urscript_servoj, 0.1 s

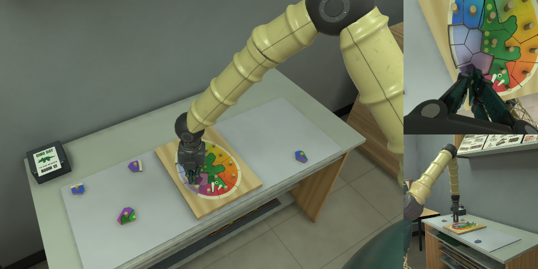R joints 138 0 20 108 -24 -35 85, 698 -54 82, 0 -1 -100, -76 -65 1, 5. Torso joints 520. Camera 215 369 944, 50 -48 -72, -71 -70 -2
servoj([2.4076, 0.0000, 0.3418, 1.8783, -0.4203, -0.6051, 1.4773])
rq_move(243)
set_torso([0.520])

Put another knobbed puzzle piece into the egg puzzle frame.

servoj([2.3937, -0.0084, 0.3434, 1.8721, -0.4291, -0.5915, 1.5018])
rq_move(240)
